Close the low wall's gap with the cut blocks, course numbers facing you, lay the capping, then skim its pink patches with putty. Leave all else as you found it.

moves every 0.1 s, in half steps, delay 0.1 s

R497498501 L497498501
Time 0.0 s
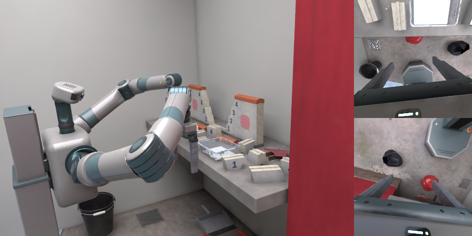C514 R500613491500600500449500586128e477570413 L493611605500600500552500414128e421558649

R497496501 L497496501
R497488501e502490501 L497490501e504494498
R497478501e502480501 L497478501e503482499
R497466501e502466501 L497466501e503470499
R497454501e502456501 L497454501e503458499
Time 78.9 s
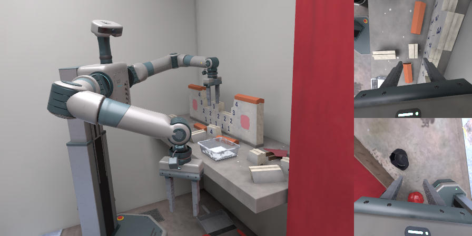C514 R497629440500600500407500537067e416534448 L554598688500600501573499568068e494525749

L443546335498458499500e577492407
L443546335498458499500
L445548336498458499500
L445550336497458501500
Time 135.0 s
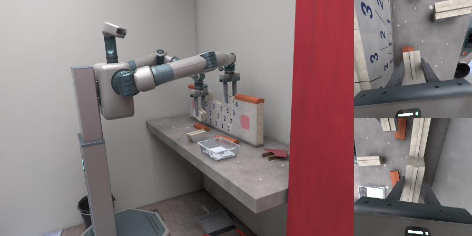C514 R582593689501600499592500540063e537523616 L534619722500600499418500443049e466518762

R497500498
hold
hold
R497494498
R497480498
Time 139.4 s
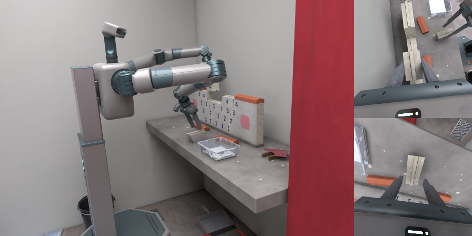C514 R524629668534591523443500582067e544533588 L561573738517591462409500459049e464517764

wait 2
R498498499
L497498498
L495512497
L493532496
L495560497498502499500
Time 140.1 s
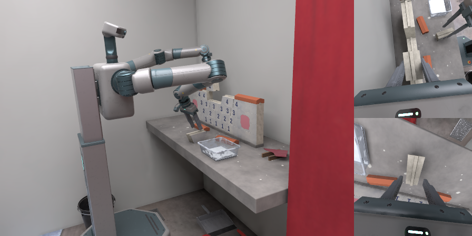C514 R524629668534591523443500582067e544533588 L561573738517591462409500459049e464517764

L496582500
L494586501
L495578504
L495558504
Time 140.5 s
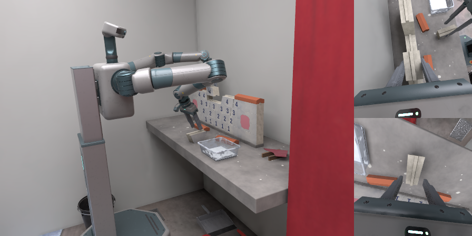C514 R524629668534591523443500582067e544533588 L561584738516591462408500460049e464522766

L494540501
L497522498
R498500499 L497512498500500500515
R498510499
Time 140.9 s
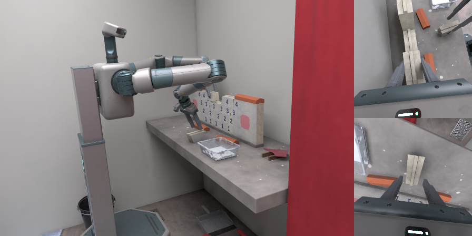C514 R524629668534591523443500582067e544533588 L560592738517591462408500460049e463527767

R497526498
R498548496
R498566496 L498496499
R498568496 L497482498
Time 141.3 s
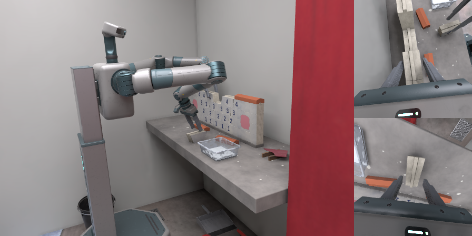C514 R524632668534591523443500582067e544536588 L560593739517591461408500460064e463527767

R497558498 L497462498503500499510
R497538498 L492426495
R497520498502498501460 L482394491e493442493
R498506499502500501460 L453386480500500500500e466430512
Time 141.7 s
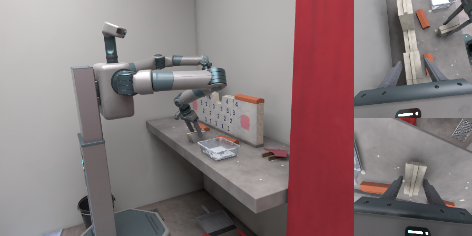C514 R524642668534591523443500582067e544544589 L560589738517591462408500460074e463525767

R498500499500500500460 L420400466
R498500499500500500490 L386436452
R498496499500500500490 L362474445
R498482499500500500490 L354516446
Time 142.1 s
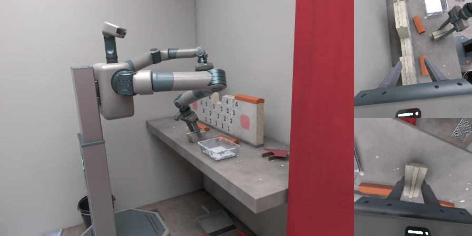C514 R524643668533591524443500582049e544545589 L551574734517591463408501460074e455514771

R498460499500502500500 L362554453
R502418501500516500500e499436509 L386594467499502502500
R507380504500534500500 L415628482
R512364510500568500500 L441652492
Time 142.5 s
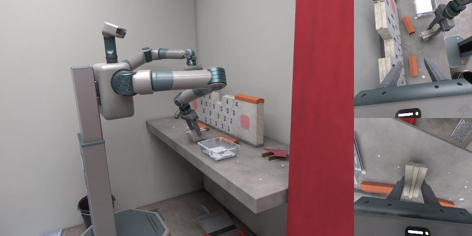C514 R524638668534591523444500583049e544541588 L531579727517591463408501460074e439513782

R517368515500600500500 L460662496
R520386517500622500500e481440599 L473668497
R517404518500636500500e477458608 L480668497
R516418520500640500500e475470604 L488666497
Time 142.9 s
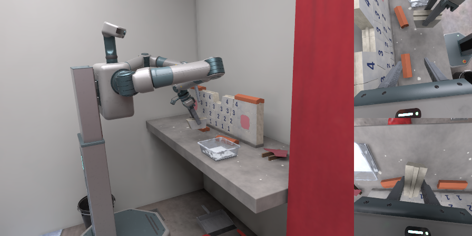C514 R527619670540592507483500599049e543529598 L524602726516591462408500460074e437524786

R512428519501642498500e476480591 L492656497
R509436520501640498500e475482581 L495630497
R506438520501640498500e470466578 L498596496
R506440525501642498500e471462565 L498556496
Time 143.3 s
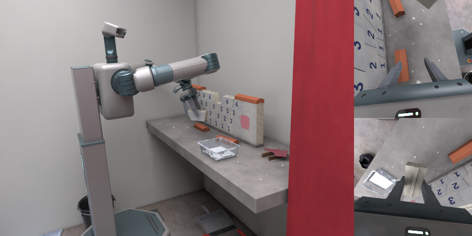C514 R529608673533592478555500584049e539524612 L523627726516591462408500461074e439536786

R504440528500642500500e470456559
R503440530501642498500e472458549
R502438534501640498500e478468536
R503440537501640498500e485480524
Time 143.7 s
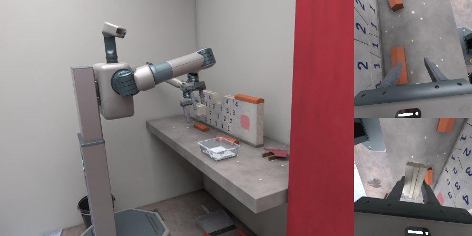C514 R530600677509591460597501524049e534518621 L522634726516591462408500461074e440540786

R505440541501640498500 L499498497
R506440544501640498500
R507440545500640500500
R509440546500642500500
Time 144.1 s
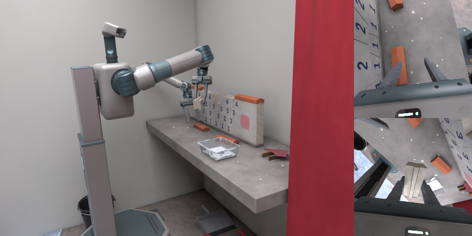C514 R531591684480591465588500452049e533515623 L522635726516591462408500461074e440540786

R512440548502642501500
R516440550502642501500
R522440552502642501500
R530440554502642501500
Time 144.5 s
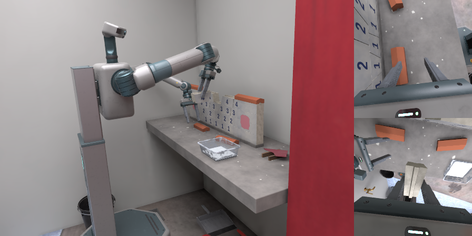C514 R533582691462592488532500405049e534512617 L522635726516591462408500461074e440540786

R539440558501642503500
R558442562501642503500
R580442569501640503500
R607448574502626501500
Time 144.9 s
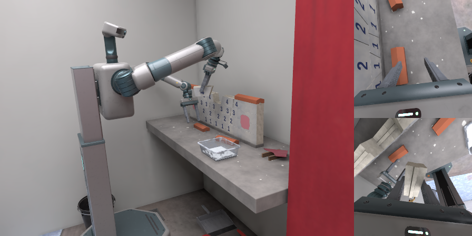C514 R538574700463591517459501409049e535505608 L522635726516591462408500461074e440540786

R633458578502608501500
R640476574501578498500
R632498564501550498500
R597520544
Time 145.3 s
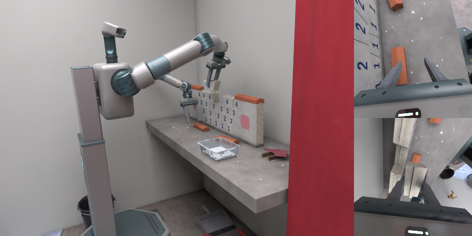C514 R556567712479591535414500449049e532501612 L522634726516591462408500461074e440540786

R561536524501512498500
R526534507
R508522498
hold
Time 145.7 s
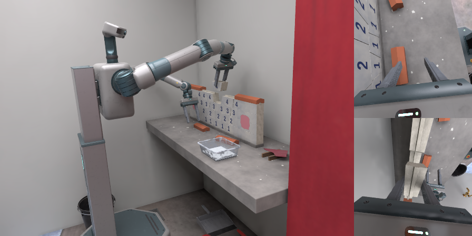C514 R569571719483591538409500459049e531508622 L523635726516591462408500461074e440540786

hold
hold
hold
hold
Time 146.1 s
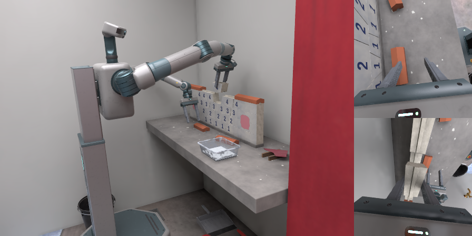C514 R569573719484591538409501459049e532509622 L522635726516591462408500461074e440540786

hold
hold
R497496493
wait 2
L500496496
R498496496499502502500
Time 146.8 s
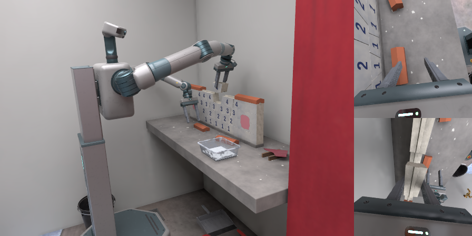C514 R569573718484591538409501459049e532509622 L522635726516591462408500461074e440540786

hold
L499498497
R496506495500500500500 L503498499
R496522495 L512498503
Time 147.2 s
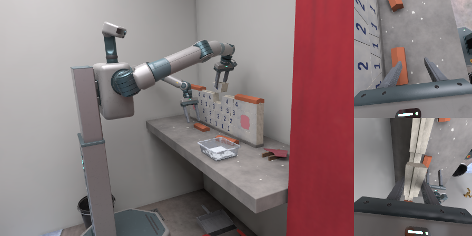C514 R569573718483591537408500460049e532509622 L523634726516591462408500461074e441540786

R496546495 L527498510
R498570496 L548498518
R498584496 L557498522
R498584496 L556498521
